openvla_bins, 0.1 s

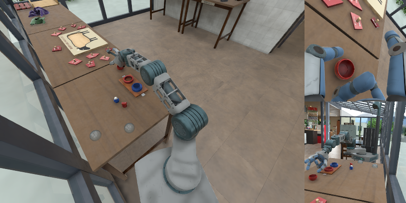R -267 -322 976, -41 -16 90, 86 -41 31, 75, tips 0 -47 158, 93 0 158, 0 47 157, 24 0 98. Base. Camera 651, 0 -61 -79

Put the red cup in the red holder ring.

128 132 134 128 128 128 120 128 128 128 128 128 128 128 128 128 128 128 128 128 128 128
